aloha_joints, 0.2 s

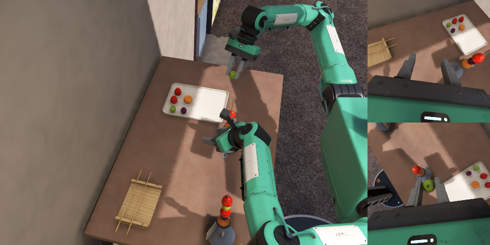R joints -1 98 28 121 -60 79 -17, 444 -366 318, 30 40 -87, 81 -58 1, 25. L joints 115 19 -101 118 -117 49 70, 521 -122 260, 51 -57 -65, -74 -67 0, 53. Torso joints 601. Base. Camera 608 678 1228, 1 -66 -75, -100 -2 0
[2.006, 0.329, -1.761, 2.057, -2.047, 0.858, 1.215, 0.48, -0.018, 1.716, 0.493, 2.120, -1.041, 1.380, -0.294, 0.23, 0.601, 0.000, 0.000, 0.000]

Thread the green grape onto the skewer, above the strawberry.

[2.009, 0.328, -1.760, 2.055, -2.042, 0.858, 1.212, 0.48, -0.059, 1.747, 0.543, 2.166, -1.006, 1.339, -0.261, 0.22, 0.600, 0.000, 0.000, 0.000]
